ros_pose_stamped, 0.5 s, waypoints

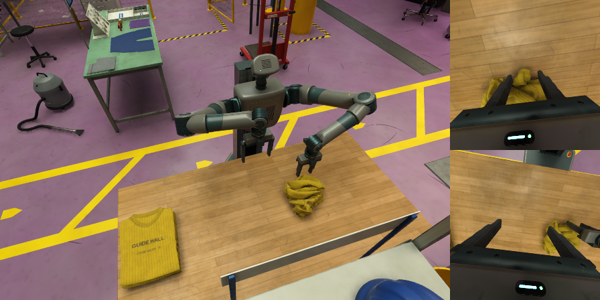R 487 -191 292, 0 0 -100, 0 100 0, 128. L 517 115 58, 0 0 -100, -1 100 0, 70. Base. Camera 1207 -523 1248, -64 15 -75, 28 96 -4
right_pose: {position: {x: 0.4871, y: -0.1908, z: 0.2915}, orientation: {x: 0.000, y: -1.000, z: 0.000, w: 0.001}}
right_gripper: {position: 0.1280}
left_pose: {position: {x: 0.5169, y: 0.1151, z: 0.0584}, orientation: {x: 0.006, y: -1.000, z: 0.001, w: 0.002}}
left_gripper: {position: 0.0698}
base: {forward: 0.0000, left: 0.0000, turn_left: 0.000}

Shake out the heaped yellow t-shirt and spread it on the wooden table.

right_pose: {position: {x: 0.4869, y: -0.1907, z: 0.2919}, orientation: {x: 0.000, y: -1.000, z: 0.000, w: 0.002}}
left_pose: {position: {x: 0.5167, y: 0.1152, z: 0.0250}, orientation: {x: 0.005, y: -1.000, z: 0.001, w: 0.000}}
base: {forward: 0.0000, left: -0.0001, turn_left: 0.000}
